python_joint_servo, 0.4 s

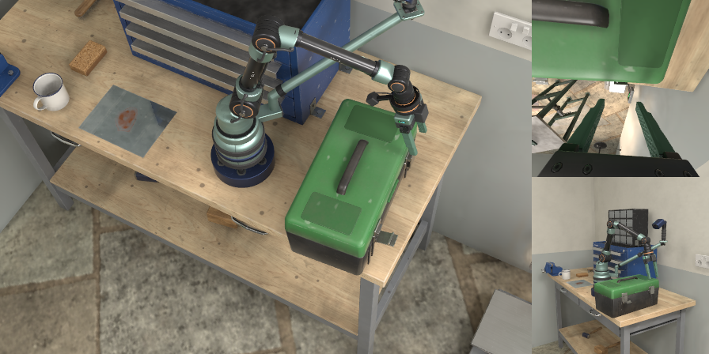R joints -62 12 102 52 13, 216 409 219, 12 23 -97, -76 65 6, 57. Camera 1163 -93 1794, -52 7 -85, 26 96 -9
arm.servo_j([-1.085, 0.207, 1.776, 0.900, 0.230])
arm.gripper.move(0.057)

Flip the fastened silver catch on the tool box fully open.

arm.servo_j([-1.095, 0.258, 1.856, 0.769, 0.238])
